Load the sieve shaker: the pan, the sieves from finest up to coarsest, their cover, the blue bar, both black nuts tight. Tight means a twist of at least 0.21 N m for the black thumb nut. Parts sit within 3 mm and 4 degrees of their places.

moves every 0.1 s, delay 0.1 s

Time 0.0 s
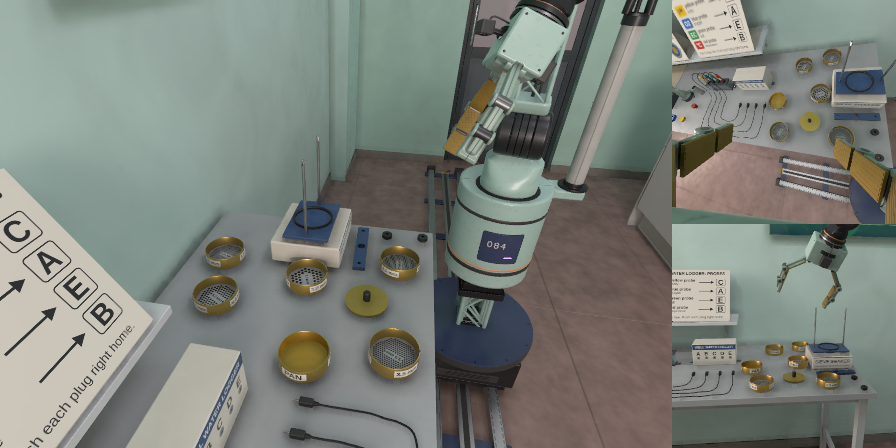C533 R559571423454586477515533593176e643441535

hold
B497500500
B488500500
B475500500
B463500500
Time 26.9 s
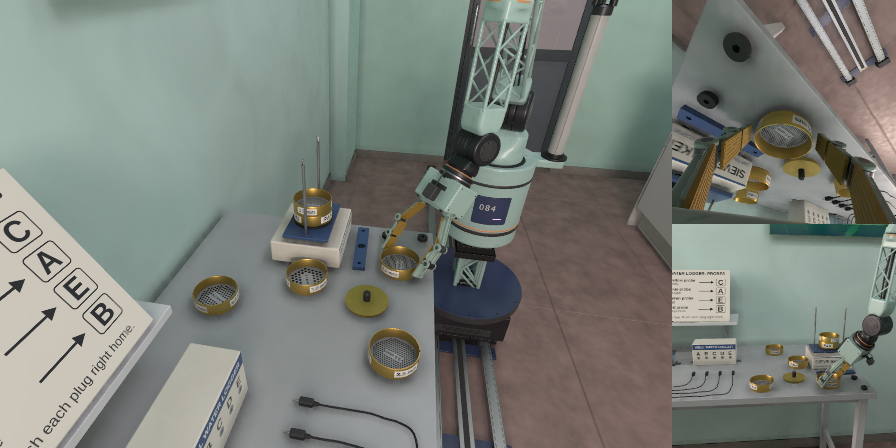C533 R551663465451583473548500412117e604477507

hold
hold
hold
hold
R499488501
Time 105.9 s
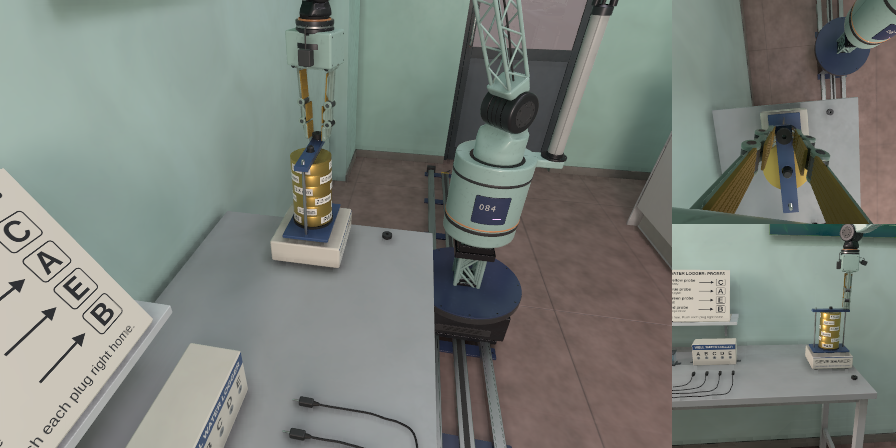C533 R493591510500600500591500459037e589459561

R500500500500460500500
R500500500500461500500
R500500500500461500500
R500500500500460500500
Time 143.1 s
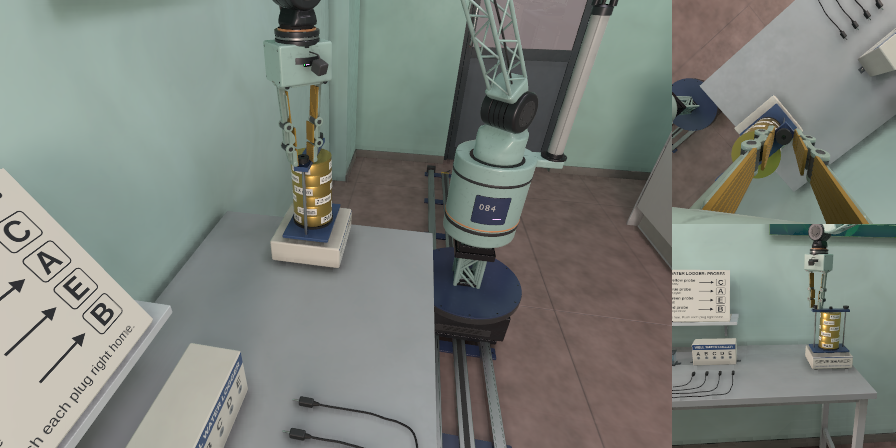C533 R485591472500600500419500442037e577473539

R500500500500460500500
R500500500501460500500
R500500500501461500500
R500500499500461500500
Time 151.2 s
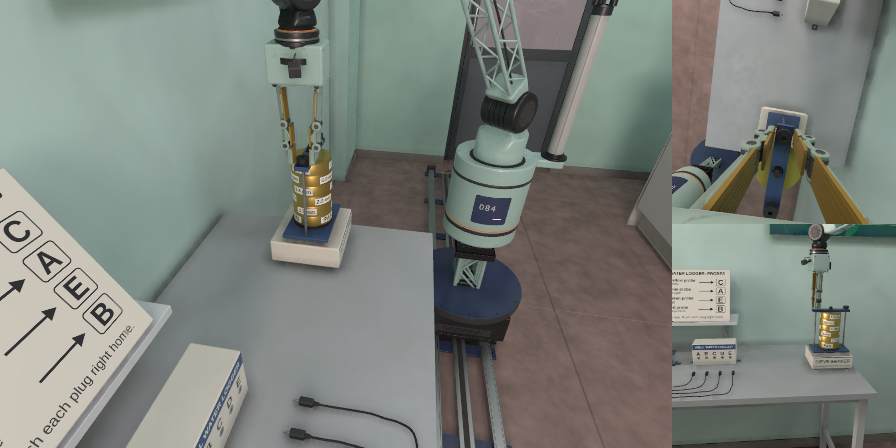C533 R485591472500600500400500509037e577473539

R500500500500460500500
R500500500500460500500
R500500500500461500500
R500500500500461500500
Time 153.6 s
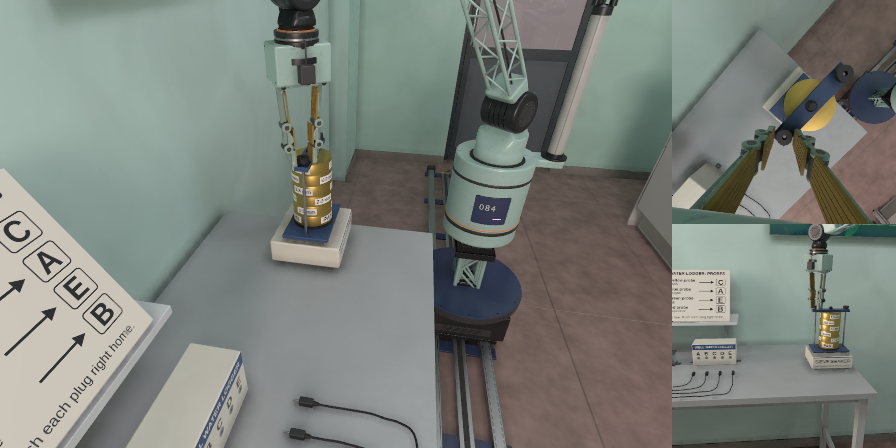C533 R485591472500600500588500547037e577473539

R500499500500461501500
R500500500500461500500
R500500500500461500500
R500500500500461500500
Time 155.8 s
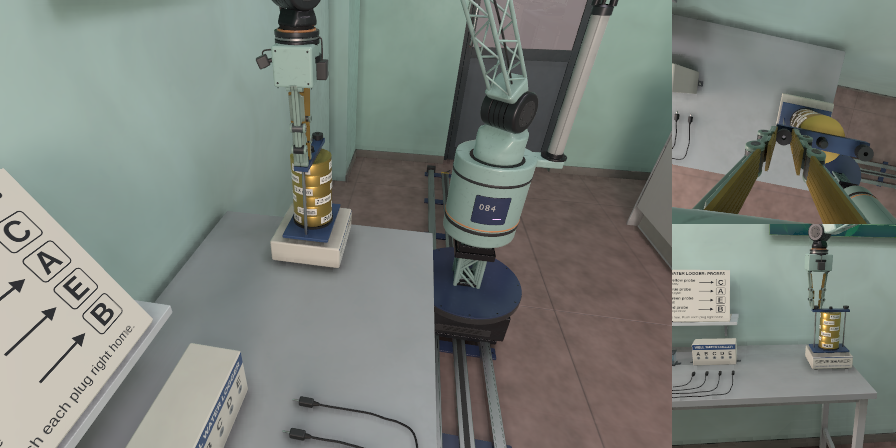C533 R485591472500600500521500598028e577473539

R500500500500539500500
R500500500500540500500
R500500500500540500500
R500500500500540500500
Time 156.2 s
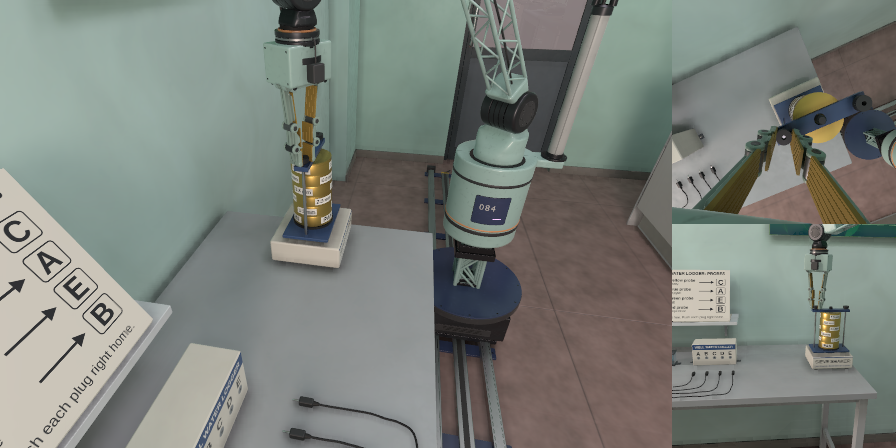C533 R485591472500600500574500568028e577473539

R500500500500539500500
R500500500500539500500
R500500500500540500500
R500500500500540500500
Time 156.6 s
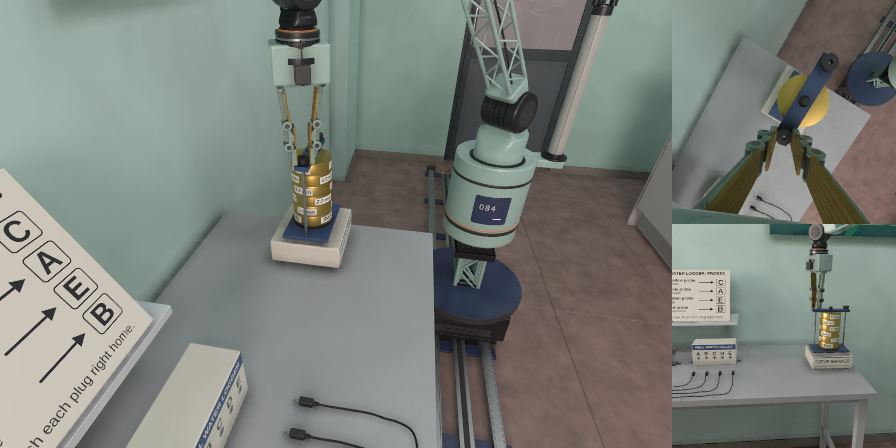C533 R485591472500600500599500513028e577473539

R500500500500540500500
R500500500500540500500
R500500500500539500500
R500500500500539500500
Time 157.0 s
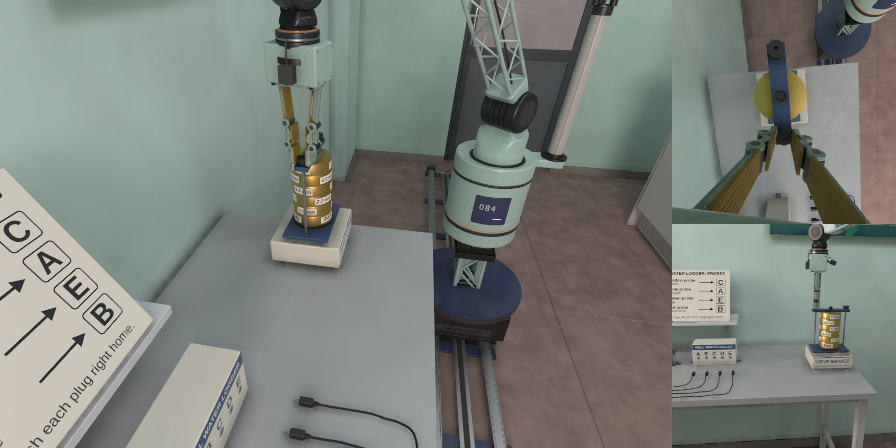C533 R486591472500600500588500452028e577473539

R499500500500540500500
R499500500500540500500
R499500500500539500500
R500500500500539500500
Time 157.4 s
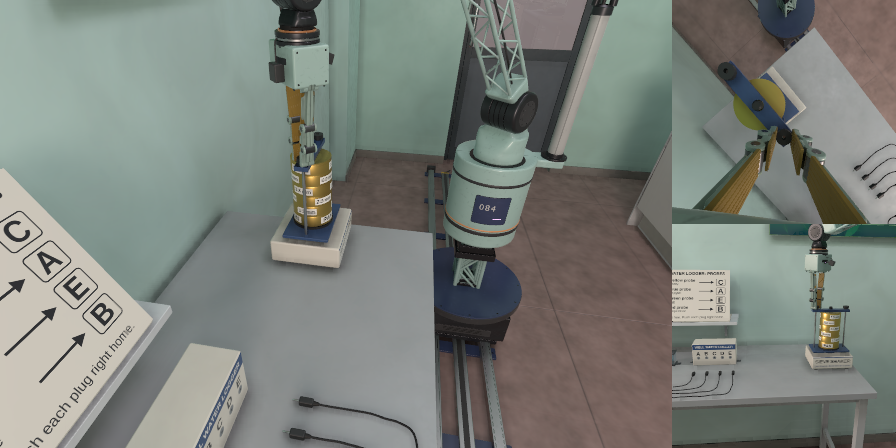C533 R486591472500600500544500410028e577473538

R500500500500540500500
R499500500500540500500
R499500500500539500500
R499500500500540500500
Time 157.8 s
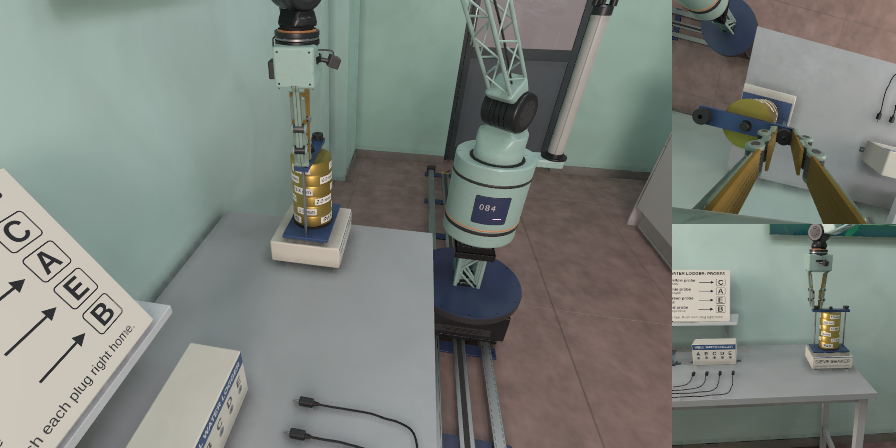C533 R486591472500600500484500401028e577473538

R500500500500540500500
R500500500500539500500
R500500500500539500500
R499500500500540500500
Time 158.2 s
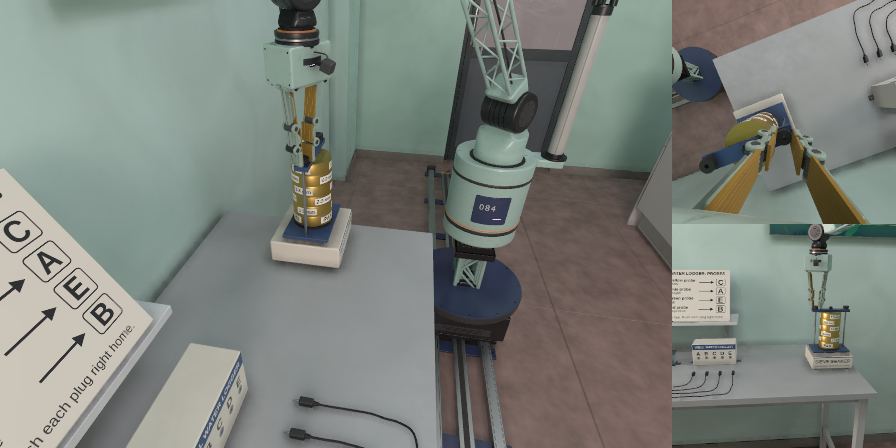C533 R486591472500600500430500429028e577473538

R499500500500540500500
R500500500500539500500
R500500500500539500500
R500500500500540500500
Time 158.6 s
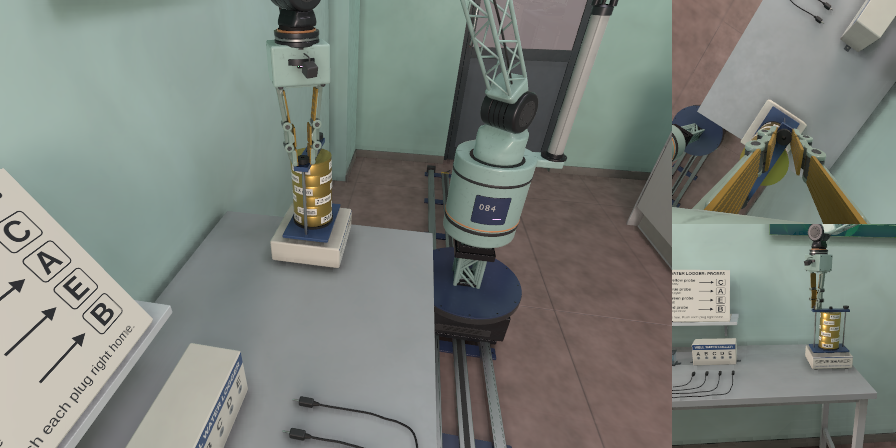C533 R485591472500600500402500482028e577473538

R500500500500540500500
R500500500500540500500
R500500500500539500500
R500500500500535500510
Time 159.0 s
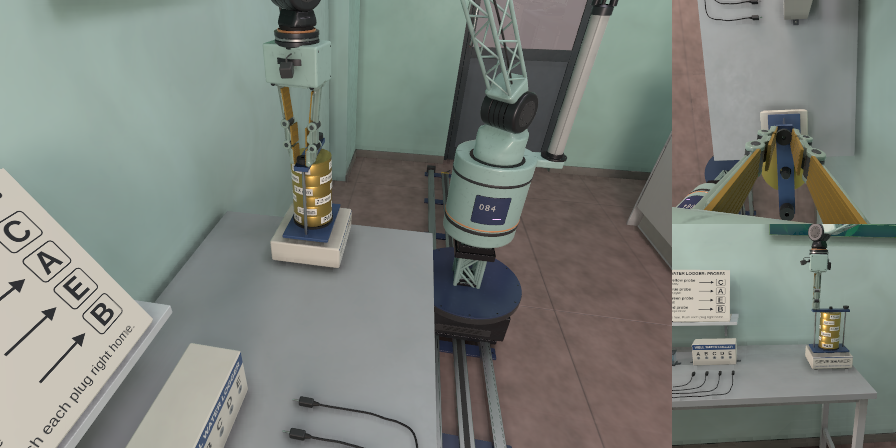C533 R485591472500600500410500543028e577473539

R500500500500524500509
R500500500500507500500
R500500501500484500500
R500500500500466500500
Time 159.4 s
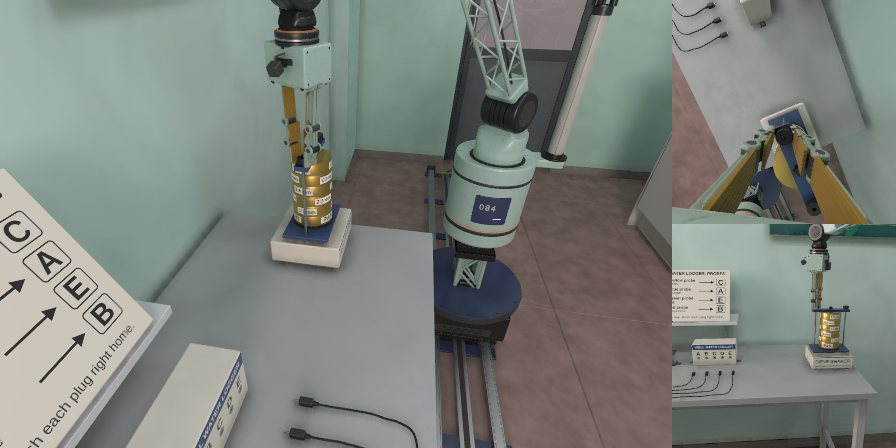C533 R485591472500600500423500564037e577473539

R500500500500460500500
R500500500500460500500
R500500500500460500500
R500500500500460500500
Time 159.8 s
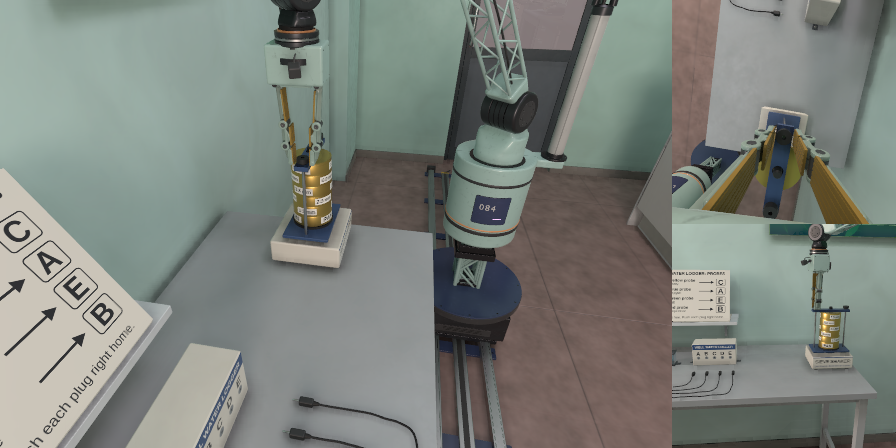C533 R485591472500600500400500508037e577473539

R500500500500461500500
R500500500500461500500
R500500500500460500500
R500500500500460500500
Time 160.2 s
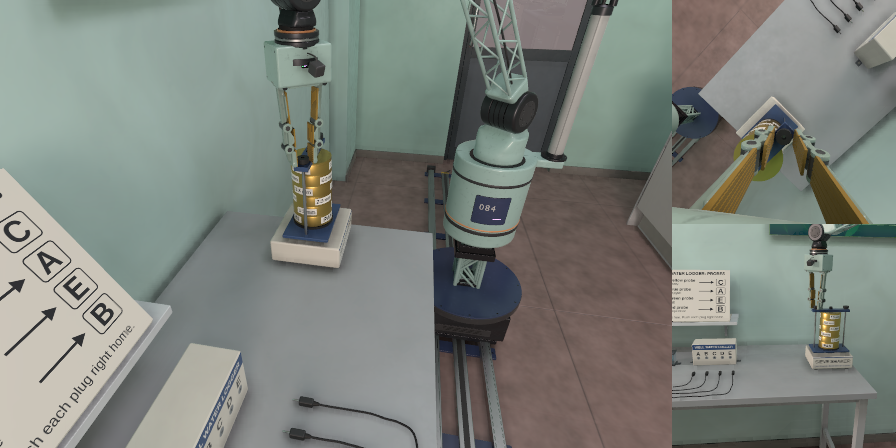C533 R485591472500600500414500449037e577473539

R500500500500461500500
R500500500500461500500
R500500500500460500500
R500500500500460500500
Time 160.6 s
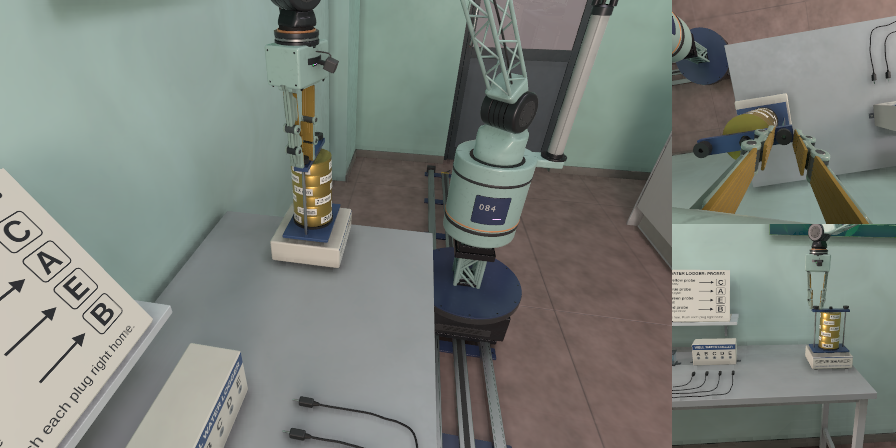C533 R485591472500600500460500409037e577473539

R500500500500461500500
R500500500500461500500
R500500500500460500500
R500500500500460500500
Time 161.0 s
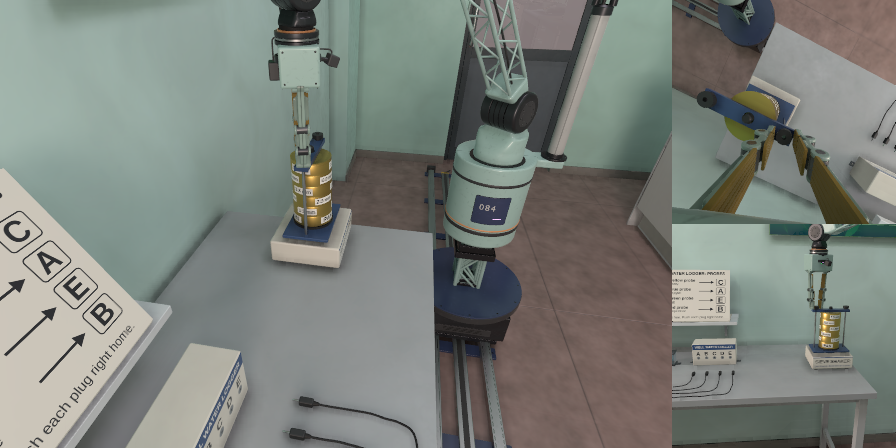C533 R485591472500600500520500402037e577473539

R500500500500461500500
R500500500500461500500
R500500500500461500500
R500500500500461500500
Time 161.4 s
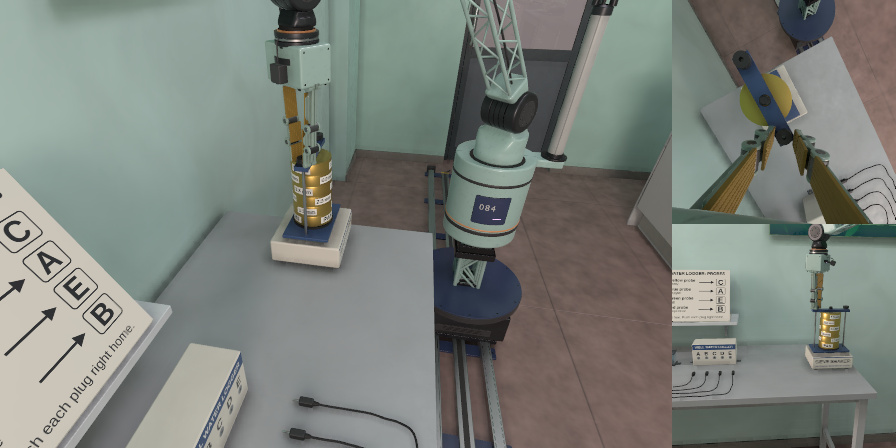C533 R485591472500600500573500432037e577473539

R500500500500460500500
R500500500500460500500
R500500500500461500500
R500500500500461500500
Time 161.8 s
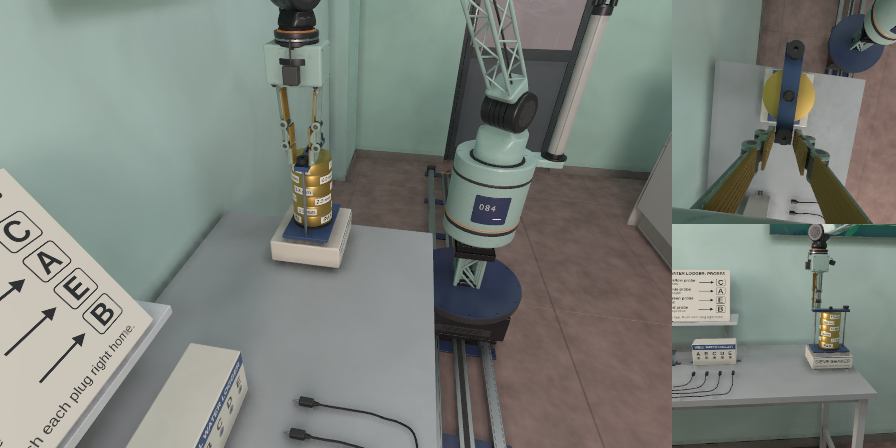C533 R485591472500600500599500487037e577473538

R500500500500460500500
R500500500500460500500
R500500500500461500500
R500500500500461500500
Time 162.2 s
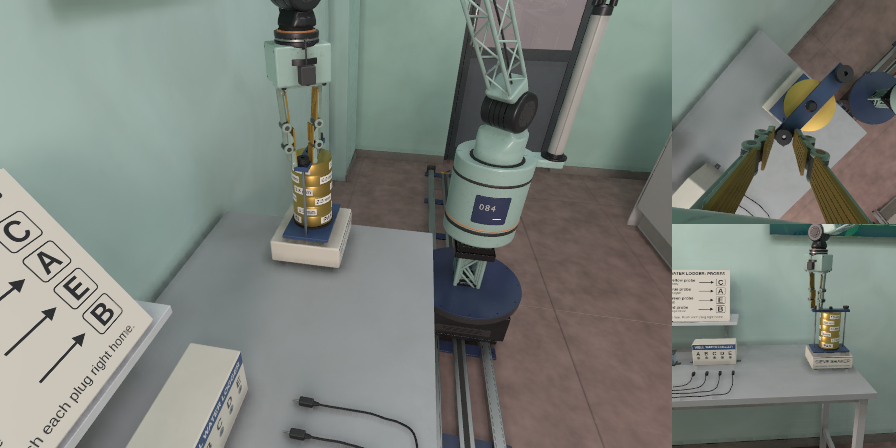C533 R485591472500600500588500547037e577473538

R500500500500460500500
R500500500500460500500
R500500500500461500500
R500500500499461500500
